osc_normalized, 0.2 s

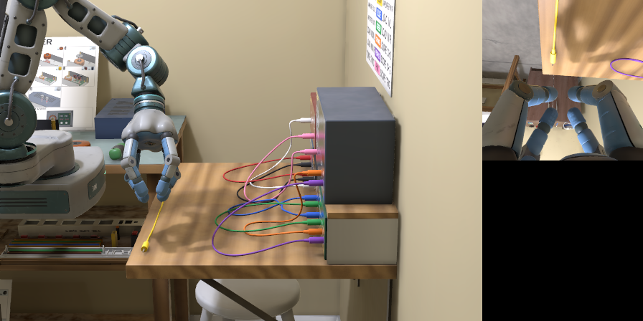R 342 -261 116, 8 -60 -80, 77 -47 43, 29, tips 0 -24 158, 24 0 157, 0 24 158, -24 0 158. Base. Camera 567 -1697 604, -4 96 -29, 100 3 -2

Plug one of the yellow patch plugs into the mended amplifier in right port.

[-0.072, 0.003, -0.153, 0.000, 0.008, -0.100, 0.64, 0.000, 0.000, 0.000, 0.000, 0.000, 0.000, 0.000, 0.000, 0.000, 0.000, 0.000, 0.000, 0.000, 0.000, 0.000]
